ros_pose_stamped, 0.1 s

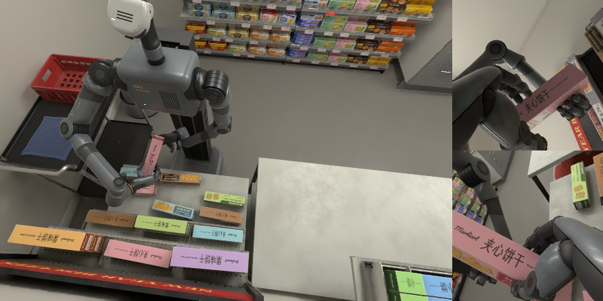R 320 -68 251, -89 -26 -37, -10 91 -41, 46, tips 17 14 123, 26 76 125, 6 76 124, -15 77 120. L 200 -44 207, 79 36 49, -18 91 -38, 66, tips 17 -5 124, 27 -88 125, 6 -88 125, -16 -88 121. Base. Camera 662 366 1254, -44 -7 -89, -18 98 1
right_pose: {position: {x: 0.3200, y: -0.0677, z: 0.2511}, orientation: {x: -0.069, y: -0.826, z: 0.203, w: 0.521}}
right_gripper: {position: 0.0458}
right_thumb: {thumb_x: 0.0170, thumb_y: 0.0139, thumb_z: 0.1234}
right_index: {index_x: 0.0262, index_y: 0.0760, index_z: 0.1248}
right_middle: {middle_x: 0.0056, middle_y: 0.0763, middle_z: 0.1243}
right_ring: {ring_x: -0.0152, ring_y: 0.0765, ring_z: 0.1204}
left_pose: {position: {x: 0.2003, y: -0.0440, z: 0.2073}, orientation: {x: -0.214, y: 0.455, z: -0.009, w: 0.864}}
left_gripper: {position: 0.0661}
left_thumb: {thumb_x: 0.0170, thumb_y: -0.0055, thumb_z: 0.1240}
left_index: {index_x: 0.0273, index_y: -0.0882, index_z: 0.1253}
left_middle: {middle_x: 0.0056, middle_y: -0.0879, middle_z: 0.1249}
left_ring: {ring_x: -0.0163, ring_y: -0.0882, ring_z: 0.1209}
base: {forward: 0.0000, left: 0.0000, turn_left: 0.000}

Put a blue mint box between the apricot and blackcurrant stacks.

right_pose: {position: {x: 0.3464, y: -0.0543, z: 0.2799}, orientation: {x: -0.149, y: -0.857, z: 0.176, w: 0.461}}
right_gripper: {position: 0.0309}
right_thumb: {thumb_x: 0.0180, thumb_y: 0.0293, thumb_z: 0.1215}
right_index: {index_x: 0.0253, index_y: 0.0671, index_z: 0.1235}
right_middle: {middle_x: 0.0056, middle_y: 0.0702, middle_z: 0.1232}
right_ring: {ring_x: -0.0153, ring_y: 0.0752, ring_z: 0.1202}
left_pose: {position: {x: 0.2055, y: 0.0060, z: 0.1906}, orientation: {x: -0.272, y: 0.548, z: 0.000, w: 0.791}}
left_gripper: {position: 0.0664}
left_thumb: {thumb_x: 0.0171, thumb_y: -0.0058, thumb_z: 0.1240}
left_index: {index_x: 0.0270, index_y: -0.0887, index_z: 0.1253}
left_middle: {middle_x: 0.0056, middle_y: -0.0882, middle_z: 0.1250}
left_ring: {ring_x: -0.0159, ring_y: -0.0876, ring_z: 0.1209}
base: {forward: 0.0001, left: 0.0000, turn_left: 0.000}
